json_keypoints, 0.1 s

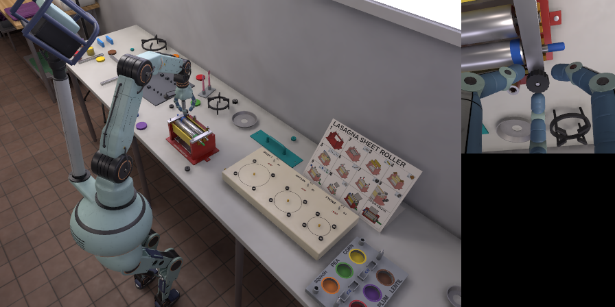R 477 170 148, 0 0 -100, 69 72 0, 36, tips 0 -26 146, 22 13 146, -23 13 146. Base. Camera -414 -1021 1250, 52 51 -69, 70 -71 0
{"arm": {"points": [477.1, 170.3, 268.2, 458.2, 150.3, 148.1, 496.6, 190.5, 148.2], "thumb": [0.0, -25.5, 146.3], "index": [22.1, 12.7, 146.1], "middle": [-22.8, 13.1, 146.3]}, "base": [0.0, 0.0, 0.000]}

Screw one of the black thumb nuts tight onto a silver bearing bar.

{"arm": {"points": [476.4, 170.6, 268.1, 469.5, 143.7, 148.1, 485.5, 196.9, 148.2], "thumb": [0.0, -25.2, 146.2], "index": [22.2, 12.8, 146.1], "middle": [-22.0, 12.4, 146.2]}, "base": [0.1, 0.1, 0.000]}
